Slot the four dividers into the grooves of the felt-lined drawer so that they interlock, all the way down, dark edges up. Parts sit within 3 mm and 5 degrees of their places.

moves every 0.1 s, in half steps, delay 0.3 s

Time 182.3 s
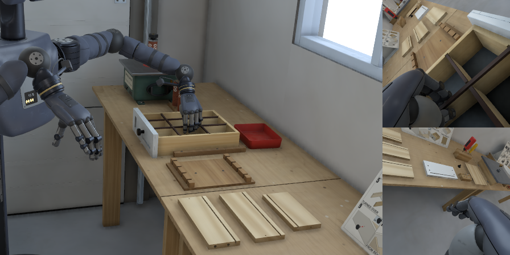C521 R437635554500600500592500461096t515488623i521606624m504606625r487607622l472604602e357624521 L505690742506600498477504597000t516463624i525447625m505448625r488449621l473451609e427618784

Lt500503500i500496500m499496500r500495500l500495500
Lt500506500i499492500m500491500r500492501l500489500
Lt500504500i499495500r500493501l499491500
Lt500502500r500495501l500492500
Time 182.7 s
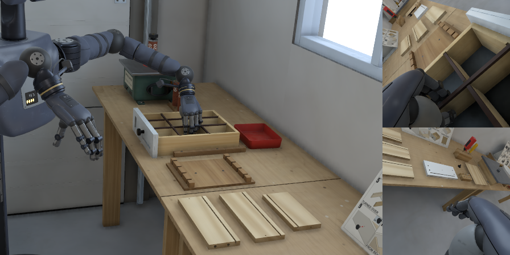C521 R437635555500600500592500461096t515488623i521606624m504606625r487607622l472604602e357624521 L504691743505600498477504597007t515466624i522443625m503444625r488445621l473447609e427618784

L500494500l500495500
L500486500i500499500r499499500
L500466500t500508500i500491500m501492500r499491500l500490500
L500440500t500509500i500490500m501490500r500490500l500490500
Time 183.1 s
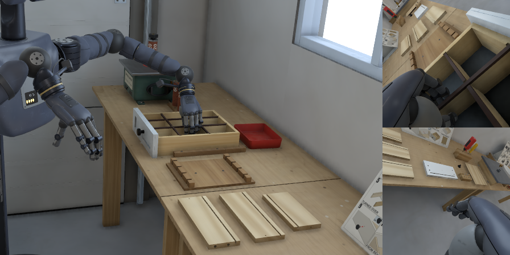C521 R437635555500600500592500461096t515488623i521606624m504606625r487607622l472604602e357624521 L504691743505600498477504597017t515470624i521438625m503437625r488438622l472436609e427618784

L487420504r500492500e471506509
L466412514m500497500e451514512
L451412521
L447416521
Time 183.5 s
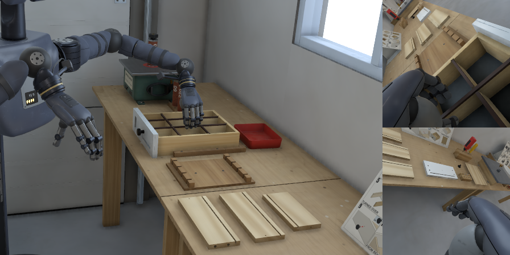C521 R437635555500600500592500461096t515488623i521606624m504606625r487607622l472604602e357624521 L503679743505600498477504597035t515478624i521429625m504428625r488428622l472426609e423618785

L460434517
L483458507
L496480501
hold
